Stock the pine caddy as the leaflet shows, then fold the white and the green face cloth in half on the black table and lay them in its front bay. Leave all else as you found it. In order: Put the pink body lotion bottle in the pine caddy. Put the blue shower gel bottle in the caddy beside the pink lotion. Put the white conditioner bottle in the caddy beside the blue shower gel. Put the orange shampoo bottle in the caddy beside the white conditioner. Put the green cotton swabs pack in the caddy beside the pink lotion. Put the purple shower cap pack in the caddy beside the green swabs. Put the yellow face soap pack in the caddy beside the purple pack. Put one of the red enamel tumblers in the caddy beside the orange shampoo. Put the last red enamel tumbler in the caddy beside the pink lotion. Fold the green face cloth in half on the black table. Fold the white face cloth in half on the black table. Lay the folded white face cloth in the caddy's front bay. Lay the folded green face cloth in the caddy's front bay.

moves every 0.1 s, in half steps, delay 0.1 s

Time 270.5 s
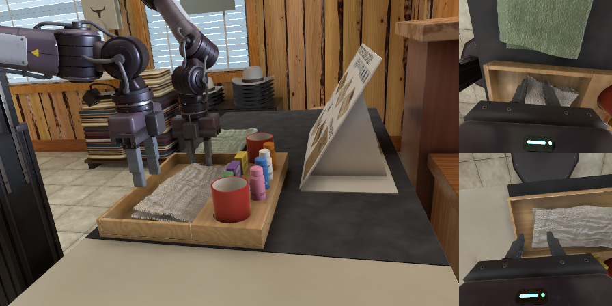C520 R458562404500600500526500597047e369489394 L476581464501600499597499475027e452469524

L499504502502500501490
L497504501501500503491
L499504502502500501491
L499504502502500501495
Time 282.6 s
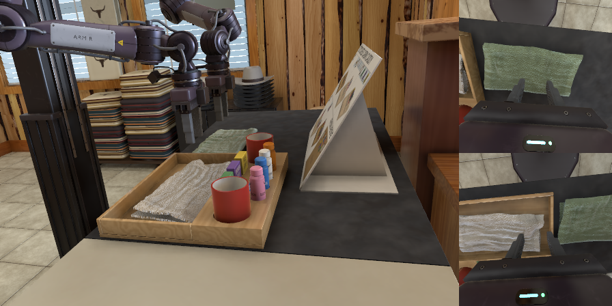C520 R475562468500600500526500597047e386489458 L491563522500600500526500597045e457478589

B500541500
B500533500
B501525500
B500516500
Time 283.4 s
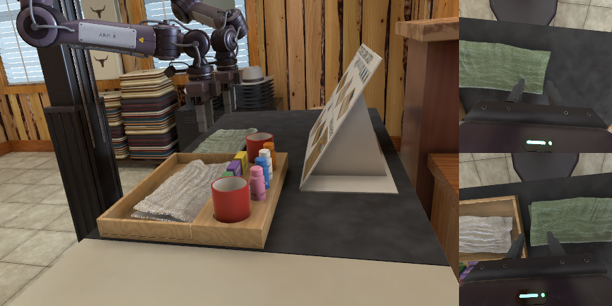C520 R480562484500600500526500597047e391489475 L495563538500600500526500597045e462478605

hold
hold
hold
hold
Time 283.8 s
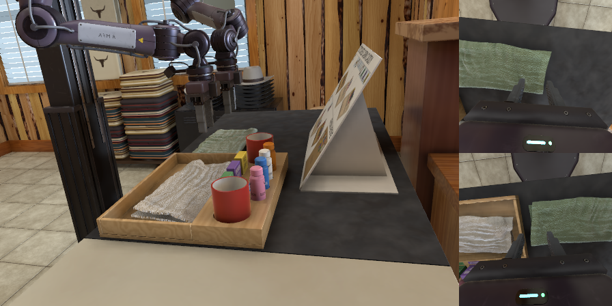C520 R480562484500600500526500597047e391489474 L496563538500600500526500597045e462478605

hold
R505506498 L506504496
R516512498 L515512495
R529522498 L526520493
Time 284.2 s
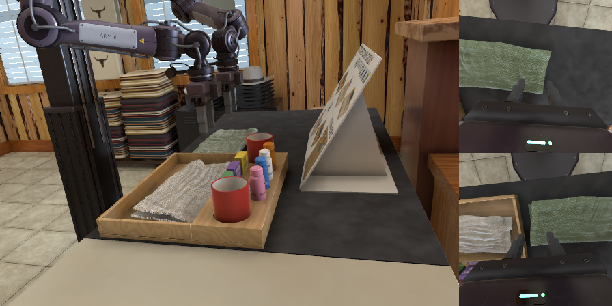C520 R481563484500600500526500597047e392489475 L497564538500600500526500597045e462478605

R537530498 L538526491
R546536497 L546532488
R550538494 L548534487
R545536496 L539532488
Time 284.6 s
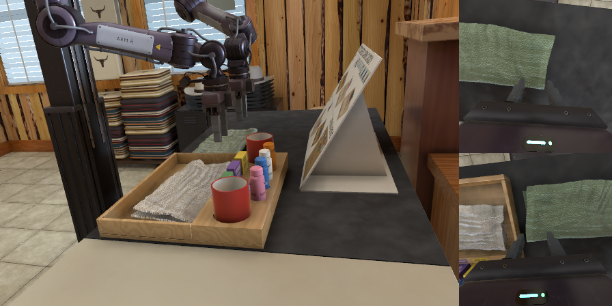C520 R492571483500600500526500597047e405489477 L507572536500600500526500597045e468477597

R534530496500498500500 L530528490
R520526499 L517524494500498500500
R509524499 L508522497
R503522499 L501522498
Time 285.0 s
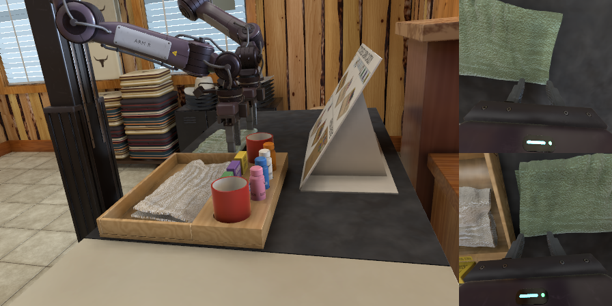C520 R497578483499600500525500597047e414488477 L512578534499600500525500597045e470476591

R498522499 L499522502
R498520499 L500520500
R498518499501500498497 L498516499
R494512500500500500509
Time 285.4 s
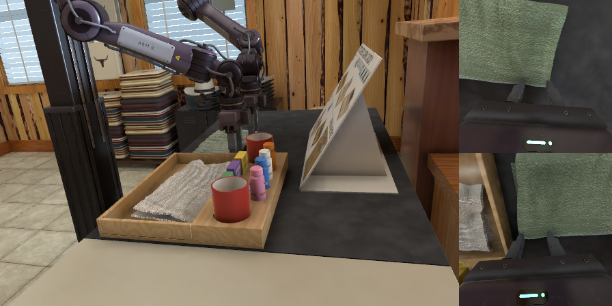C520 R498582483500600500525500597047e416487477 L513582534500600500525500597045e470476588

hold
hold
R496502499
hold
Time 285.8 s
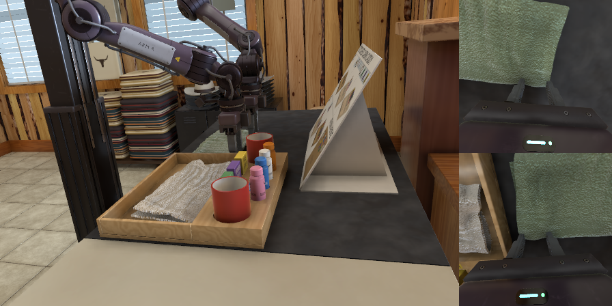C520 R498583483501600500525500597046e416487477 L513583534500600500525500597044e470476588

hold
hold
R494490498
R494478498
R496468499
